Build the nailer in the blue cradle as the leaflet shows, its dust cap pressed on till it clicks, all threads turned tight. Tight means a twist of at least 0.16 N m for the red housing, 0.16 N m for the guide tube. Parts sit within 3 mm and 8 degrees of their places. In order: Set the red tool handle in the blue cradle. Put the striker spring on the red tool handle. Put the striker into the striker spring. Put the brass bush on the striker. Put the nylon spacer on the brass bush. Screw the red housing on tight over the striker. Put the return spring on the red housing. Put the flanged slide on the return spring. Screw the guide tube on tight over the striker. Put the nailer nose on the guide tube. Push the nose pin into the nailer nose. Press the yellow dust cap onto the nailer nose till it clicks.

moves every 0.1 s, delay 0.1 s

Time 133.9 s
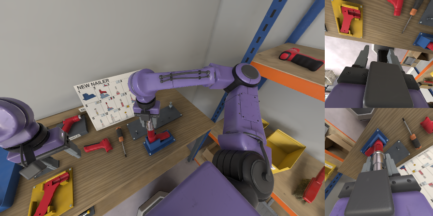C546 R487601321500600500400500509039e570552334 L422595281498600501586501552055e389532204 E466546

R500500500500425500500e497521507
R500500499500424500500
R500501500500428500500
R500500500500449500500
R500500500500473500500
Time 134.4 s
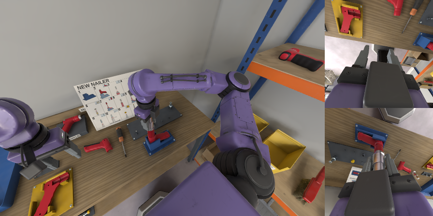C546 R487602321500600500456500410039e568560337 L422595281498600501586501552055e389532204 E466546

hold
hold
hold
R500500500500501500461
hold
hold
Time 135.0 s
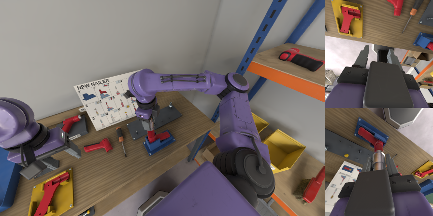C546 R487602321500600500469500405035e568562337 L422595281498600501585501552055e389532204 E466546

hold
R500500499500504500500
R500500499500525500500e501496499
R500500499500548500500
R500500500500567500500
